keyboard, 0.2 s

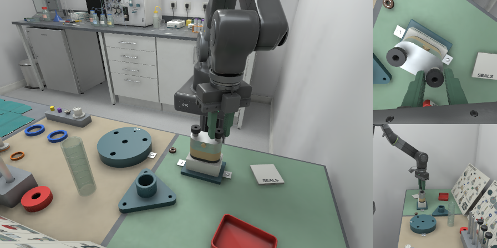R 84 292 423, 0 100 0, 96 0 29, 28. Base. Camera 1279, 1 54 84, 100 -2 0

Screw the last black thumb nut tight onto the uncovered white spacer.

> z11
